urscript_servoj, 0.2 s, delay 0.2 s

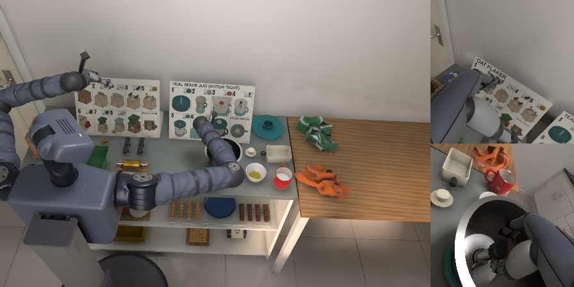R joints 60 66 -72 96 52 -111 136, 460 -491 124, 0 -1 -100, -35 -94 1, 30, tips 15 23 124, 24 68 126, 6 68 125, -10 43 56, -22 42 51. L joints 98 27 -70 111 -126 98 -37, 569 26 450, 47 -59 -66, -67 -72 17, 96, tips 15 12 123, 21 -106 124, 4 -106 125, -13 -107 122, -28 -104 102. Torso joints 792. Base. Camera -535 -444 1460, 63 0 -78, 5 -100 5
servoj([1.0551, 1.1505, -1.2499, 1.6780, 0.9139, -1.9329, 2.3818]) # right
rq_move(176) # right
set_thumb([0.015, 0.023, 0.124]) # right
set_index([0.024, 0.068, 0.126]) # right
set_middle([0.006, 0.068, 0.125]) # right
set_ring([-0.010, 0.043, 0.056]) # right
set_little([-0.022, 0.042, 0.051]) # right
servoj([1.7024, 0.4782, -1.2219, 1.9418, -2.1996, 1.7159, -0.6532]) # left
rq_move(0) # left
set_thumb([0.015, 0.012, 0.123]) # left
set_index([0.021, -0.106, 0.124]) # left
set_middle([0.004, -0.106, 0.125]) # left
set_ring([-0.013, -0.107, 0.122]) # left
set_little([-0.028, -0.104, 0.102]) # left
set_torso([0.792])
set_base([0.000, 0.000, 0.0000])

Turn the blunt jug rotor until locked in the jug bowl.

servoj([1.0555, 1.1543, -1.2504, 1.6831, 0.9112, -1.9297, 2.3739]) # right
rq_move(154) # right
set_thumb([0.015, 0.020, 0.124]) # right
set_index([0.024, 0.074, 0.126]) # right
set_middle([0.006, 0.073, 0.125]) # right
set_ring([-0.010, 0.041, 0.064]) # right
set_little([-0.021, 0.039, 0.058]) # right
set_base([0.000, 0.000, 0.0001])
